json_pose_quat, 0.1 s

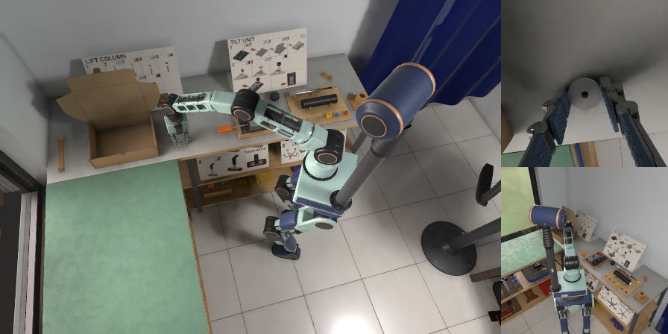R 689 -18 25, 1 -1 -100, -80 -60 0, 40. Base. Camera 188 743 1392, 9 -47 -88, -96 -29 6
{"arm": {"position": [0.689, -0.018, 0.025], "rotation": [0.002, 0.893, -0.449, 0.004], "gripper": 0.040}, "base": [0.000, 0.000, 0.000]}

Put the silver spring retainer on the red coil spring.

{"arm": {"position": [0.689, -0.018, 0.053], "gripper": 0.029}}
